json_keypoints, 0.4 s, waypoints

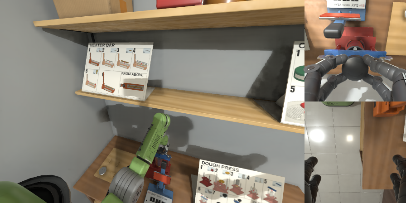R 217 -583 233, 0 0 -100, 100 3 0, 126, tips 18 -74 147, 18 74 147, -18 74 147, -18 -74 147. L 538 116 266, 1 0 -100, -2 100 0, 24, tips 19 19 145, 18 -20 145, -18 -21 145, -18 21 145. Base. Camera 115 26 876, 83 28 -49, 32 -95 0
{"right": {"points": [217.0, -582.9, 353.1, 144.0, -584.9, 233.1, 290.1, -580.4, 233.2], "thumb": [18.4, -73.8, 146.7], "index": [18.4, 73.7, 146.7], "middle": [-18.4, 73.7, 146.7], "ring": [-18.4, -73.7, 146.7]}, "left": {"points": [537.5, 115.5, 385.5, 537.9, 137.4, 265.6, 538.7, 93.7, 265.5], "thumb": [18.9, 19.5, 145.0], "index": [18.4, -20.3, 145.1], "middle": [-18.4, -21.3, 145.4], "ring": [-18.4, 20.5, 145.1]}, "base": [0.0, 0.0, 0.000]}

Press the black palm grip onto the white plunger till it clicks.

{"right": {"points": [218.2, -582.6, 353.2, 145.1, -584.7, 233.3, 291.1, -580.2, 233.2], "index": [18.4, 73.6, 146.7], "middle": [-18.4, 73.6, 146.7]}, "left": {"points": [537.6, 116.2, 373.3, 536.9, 130.3, 253.3, 537.4, 102.1, 253.3], "thumb": [17.7, -11.4, 128.0], "index": [18.4, 22.8, 118.9], "middle": [-18.4, 22.8, 118.2], "ring": [-18.4, -22.7, 118.9]}}
